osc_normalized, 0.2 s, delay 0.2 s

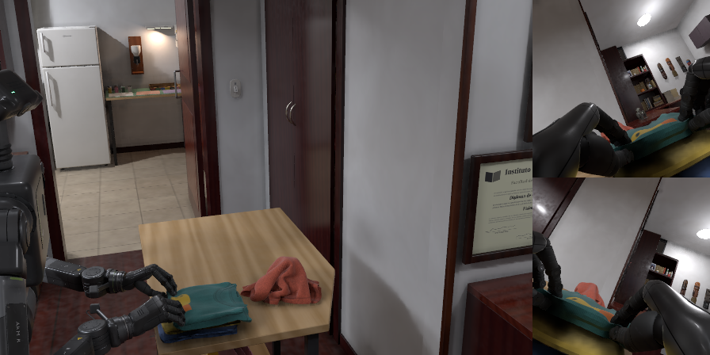R 369 -70 68, 75 34 -57, 61 -2 79, 0, tips 16 37 126, 22 52 126, 5 52 126, -13 48 122, -28 49 109. L 369 52 67, 71 -41 -57, -61 2 -79, 2, tips 16 -36 125, 22 -54 126, 7 -53 127, -13 -47 122, -28 -49 110. Base. Camera 227 -1369 834, 28 91 -30, 95 -30 -3

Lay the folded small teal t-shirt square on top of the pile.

[-0.007, 0.007, 0.023, 0.009, -0.032, 0.000, 1.00, 0.000, 0.000, 0.000, 0.000, 0.000, 0.000, 0.000, 0.000, 0.000, 0.000, 0.000, 0.000, 0.000, 0.000, 0.000, -0.010, 0.001, 0.024, 0.010, -0.032, 0.000, 1.00, 0.000, 0.000, 0.000, 0.000, 0.000, 0.000, 0.000, 0.000, 0.000, 0.000, 0.000, 0.000, 0.000, 0.000, 0.000, 0.000, 0.000, 0.000]
